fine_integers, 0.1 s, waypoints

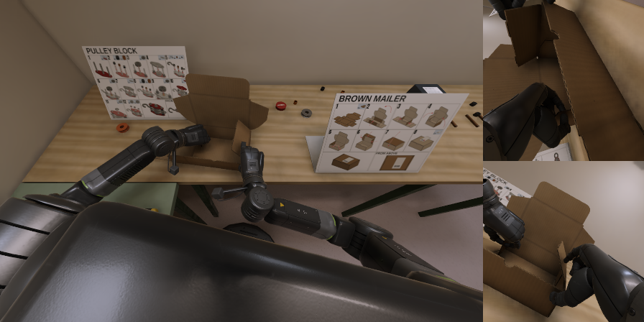R 361 89 94, 55 29 -78, 79 11 60, 45, tips 16 6 124, 15 89 125, 6 43 74, -10 40 66, -21 39 60. L 437 292 43, 60 30 -74, -42 91 2, 0, tips 18 -37 107, 19 -50 108, 6 -45 63, -10 -43 56, -21 -42 51. Base. Head 14 59. Camera 56 18 595, 49 12 -86, 24 -97 0
36115,8852,9398,17175,21327,8886,4509,1579,632,12439,1496,8947,12508,599,4336,7417,-969,4027,6593,-2143,3883,5963,43733,29218,4348,-5127,23674,2274,0,1755,-3654,10660,1938,-4999,10829,646,-4491,6275,-969,-4303,5603,-2141,-4212,5129,0,0,0,2376,10380

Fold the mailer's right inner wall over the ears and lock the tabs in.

36244,9189,8438,16316,22803,8330,4432,1470,633,12439,1488,8703,12545,602,4341,7312,-976,4026,6458,-2057,3891,5790,43766,29247,4253,-5079,23704,2248,0,2193,-6044,8864,2445,-2911,9025,643,-4494,6267,-1018,-4241,5602,-2120,-4153,5094,0,-3,-5,2384,10365
